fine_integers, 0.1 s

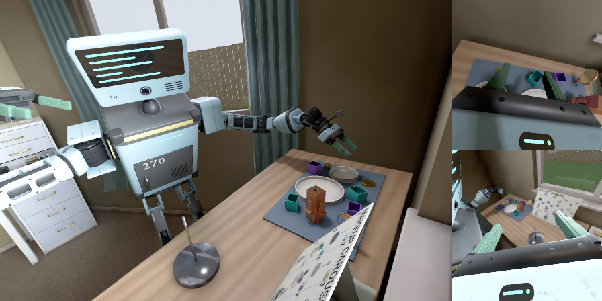R 344 -264 547, 48 81 -34, 87 -49 6, 110. L 561 631 190, 80 14 -58, 21 -98 5, 68. Base. Camera 965 -141 589, -81 42 -40, 51 85 -14
34362,-26374,54677,-18822,-11585,-13712,11000,56076,63056,19020,-27273,-3261,-14158,6778,0,0,0

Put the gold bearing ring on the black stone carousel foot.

34382,-26380,54686,-18817,-11585,-13710,11000,58243,67036,16880,-26827,-5188,-12910,6778,-23,5,2
